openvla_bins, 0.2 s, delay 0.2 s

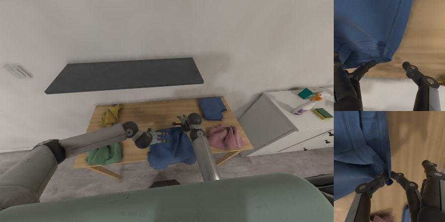R 112 116 797, -13 30 95, -8 -95 29, 0, tips 0 -10 146, 23 78 145, 0 6 148, -23 87 142. L -92 168 746, 8 14 99, -100 -4 9, 59, tips 0 39 145, 23 -103 129, 0 -37 146, -23 -99 133. Base. Head -6 52. Camera 767, 0 -61 -79

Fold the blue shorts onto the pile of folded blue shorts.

128 128 128 128 128 128 0 128 128 128 128 128 128 128 128 128 128 128 128 128 127 128 128 128 128 121 128 128 128 128 128 128 128 128 128 128 128 128 128 128 128 128 128
